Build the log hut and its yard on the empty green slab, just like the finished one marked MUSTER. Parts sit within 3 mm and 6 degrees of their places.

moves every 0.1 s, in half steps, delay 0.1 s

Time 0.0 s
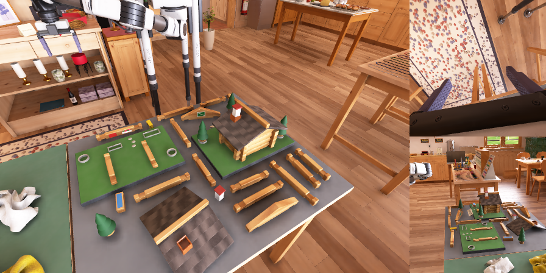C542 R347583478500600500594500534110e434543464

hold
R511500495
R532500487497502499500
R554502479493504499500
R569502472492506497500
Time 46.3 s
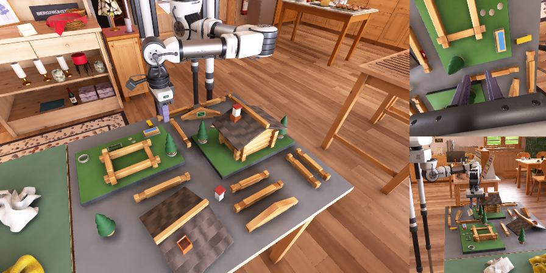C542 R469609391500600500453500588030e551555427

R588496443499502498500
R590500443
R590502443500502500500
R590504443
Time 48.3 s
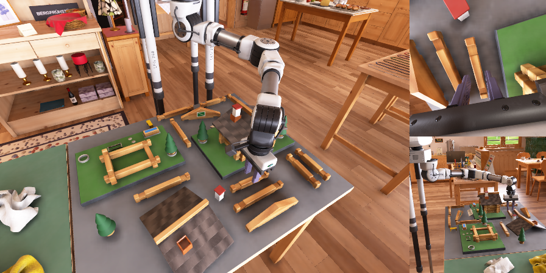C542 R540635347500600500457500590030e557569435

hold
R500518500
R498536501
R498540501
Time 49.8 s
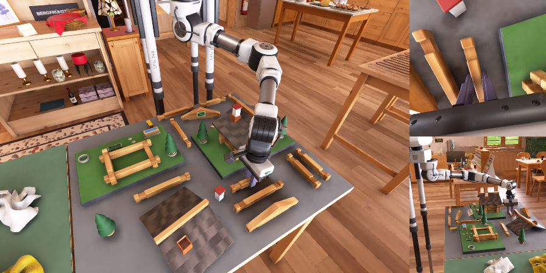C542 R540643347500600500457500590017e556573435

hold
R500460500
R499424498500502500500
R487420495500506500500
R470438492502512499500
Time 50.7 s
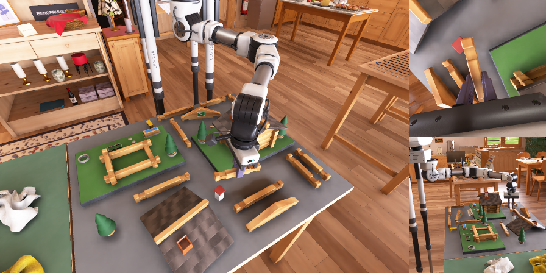C542 R525625343501600500477500597017e553563429

R388496488501546502500
R389498494500548500500
R388498506500550500500e463504469
R389498518500550500500e468508475
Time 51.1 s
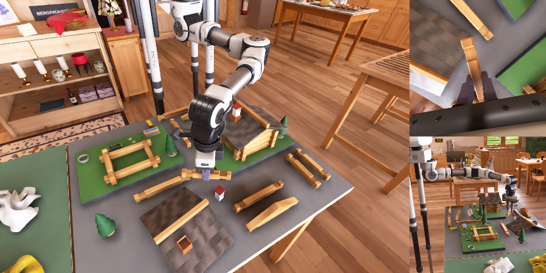C542 R500624340501600500513500599017e544562420

R394502532500550500500
R399504545501552502500
R405506557501550502500
R410506566500548500500
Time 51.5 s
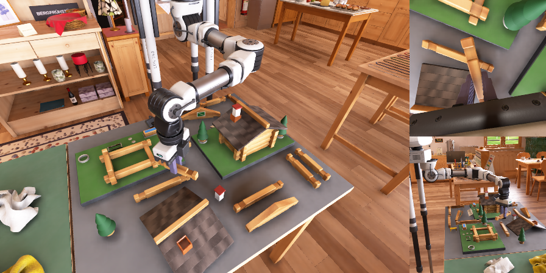C542 R478624348501600500549500587017e538564415

R417506574500546500500
R424508579501546502500
R431512579501542502500
R439514573502536499500
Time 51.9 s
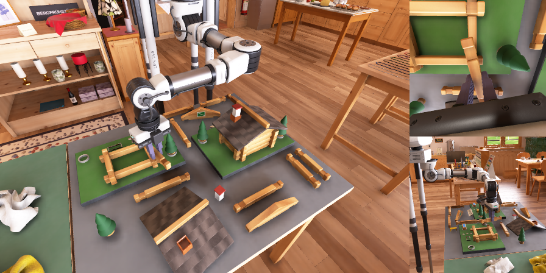C542 R460626364500600499576500565017e536564413

R453514560502528499500
R467512544501520502500
R482508524501510502500
hold
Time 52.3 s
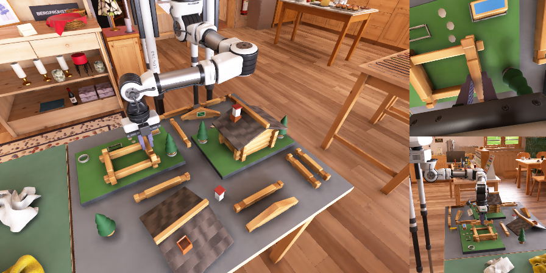C542 R451629375500600499587500549017e533565412

hold
hold
R502510499
R502520499500502500500e498516501
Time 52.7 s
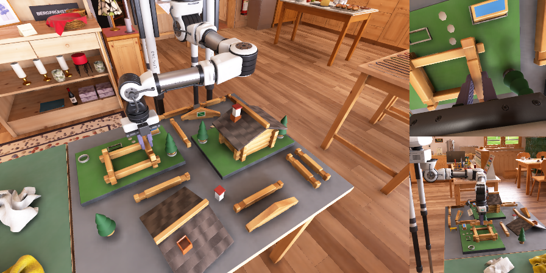C542 R450629375500600500587500549017e533565411

R501524497e498518501
R500522500e501514502
R500518500
R500514500500500500513
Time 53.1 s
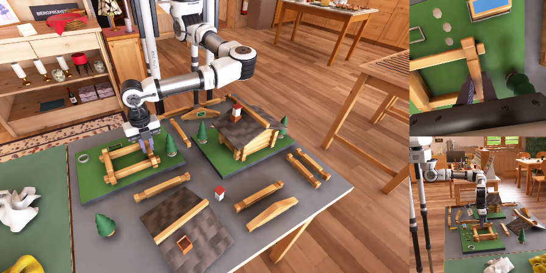C542 R451634375500600500588500548017e533568412

hold
R500502500
hold
hold
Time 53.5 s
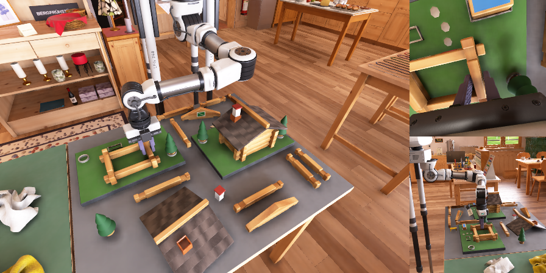C542 R451635375500600500588500548030e532569412

hold
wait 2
R500468500
R502440504
R513438518
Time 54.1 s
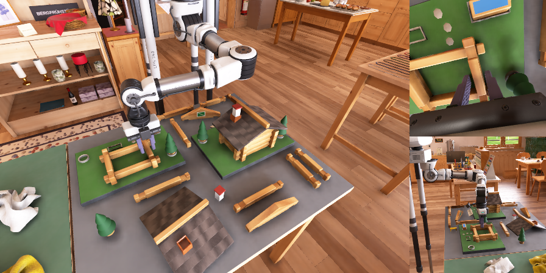C542 R451631375500600500588500548030e533568412

R528454536
R546476560
R559498579
R561520584e572514564
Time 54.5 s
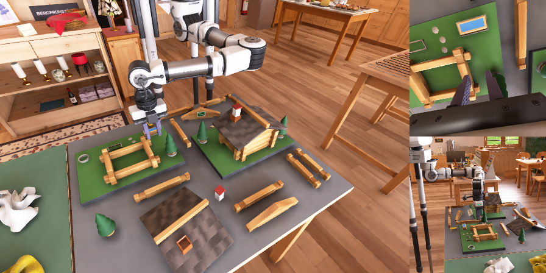C542 R458623385500600499588500548030e540562417

R560536582e561524564
R555544576
R549542568
R538532553
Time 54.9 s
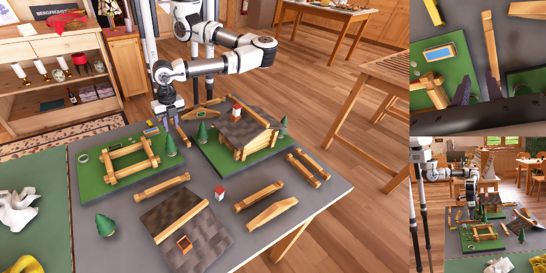C542 R471631402500600499588500548030e554566431

R528524537
R516514521
hold
hold
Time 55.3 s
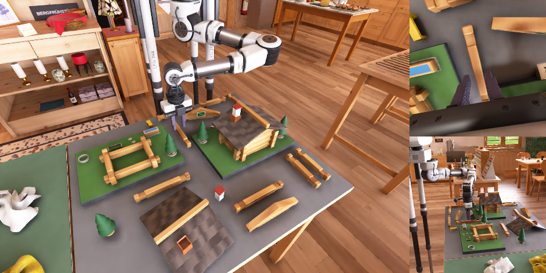C542 R476635409501600499588500548030e560568439

hold
R502518499500502500500
R502536499
R502538499
R500530500
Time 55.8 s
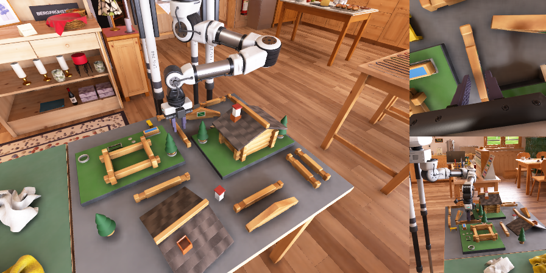C542 R476639409501600499588500547030e560569439

R500518500
R500506500
hold
R501498502500500500470
